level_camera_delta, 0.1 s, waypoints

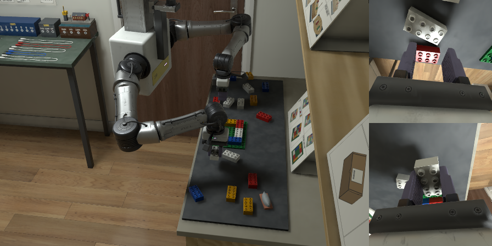R 86 1046 1276, 0 100 0, -98 0 20, 30. L 148 1053 1702, 1 100 -1, -18 -1 -98, 45. Base. Camera 1119, -2 58 82, 100 3 0

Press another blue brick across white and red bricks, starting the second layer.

R507501589501502500491 L520501591501500500500 B500500500
